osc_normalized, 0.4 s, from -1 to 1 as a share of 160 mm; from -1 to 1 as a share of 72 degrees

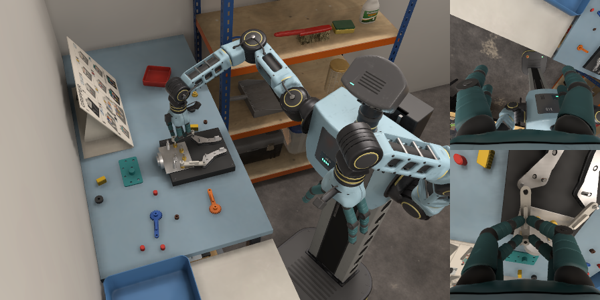R 319 -564 99, 4 -1 -100, 11 99 0, 1, tips 18 -7 129, 19 10 129, -19 13 131, -19 -11 131. L 412 166 532, 0 0 -100, 0 -100 0, 112, tips 19 66 131, 19 -66 131, -19 -66 131, -19 66 131. Base. Camera 959 416 1375, -43 -48 -76, -76 65 2

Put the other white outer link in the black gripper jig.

[-0.033, -0.025, 0.000, -0.001, 0.018, -0.005, 0.99, 0.000, 0.000, 0.000, 0.000, 0.000, 0.000, 0.000, 0.000, 0.000, 0.000, 0.000, 0.000, 0.000, 0.000, 0.000, 0.000, 0.000, 0.000, -1.00, 0.000, 0.000, 0.000, 0.000, 0.000, 0.000, 0.000, 0.000, 0.000, 0.000, 0.000, 0.000, 0.000, 0.000, 0.000]
